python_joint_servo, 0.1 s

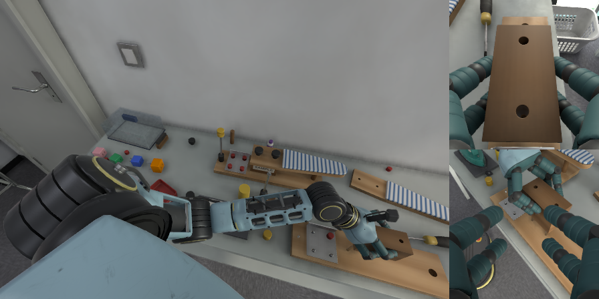R joints 3 79 -12 107 133 -63 11, 432 -251 1055, 15 84 -53, 98 -17 0, 36, tips 19 -26 131, 19 26 131, -19 26 131, -19 -26 131. L joints 20 3 -42 92 34 -53 67, 495 -133 941, 39 -72 -57, -88 -47 -1, 44, tips 19 29 130, 19 -31 131, -19 -31 131, -19 30 131. Torso joints 775. Base. Head 43 49. Camera 110 51 1472, 48 45 -75, 68 -73 0
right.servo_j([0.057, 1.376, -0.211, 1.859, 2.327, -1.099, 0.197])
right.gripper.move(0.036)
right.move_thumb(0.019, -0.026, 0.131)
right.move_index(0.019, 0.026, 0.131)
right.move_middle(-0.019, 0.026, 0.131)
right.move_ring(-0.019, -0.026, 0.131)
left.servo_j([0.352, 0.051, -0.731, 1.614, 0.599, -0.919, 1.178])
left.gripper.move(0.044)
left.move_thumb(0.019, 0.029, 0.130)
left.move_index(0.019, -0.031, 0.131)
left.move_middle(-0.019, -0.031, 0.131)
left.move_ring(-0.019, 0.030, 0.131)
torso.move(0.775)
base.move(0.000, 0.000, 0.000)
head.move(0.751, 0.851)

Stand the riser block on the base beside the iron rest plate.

right.servo_j([0.057, 1.376, -0.211, 1.860, 2.328, -1.099, 0.197])
left.servo_j([0.337, 0.053, -0.737, 1.569, 0.612, -0.869, 1.145])
left.gripper.move(0.030)
left.move_thumb(0.019, 0.000, 0.119)
left.move_index(0.019, 0.015, 0.108)
left.move_middle(-0.019, 0.015, 0.108)
left.move_ring(-0.019, -0.015, 0.108)
head.move(0.748, 0.851)
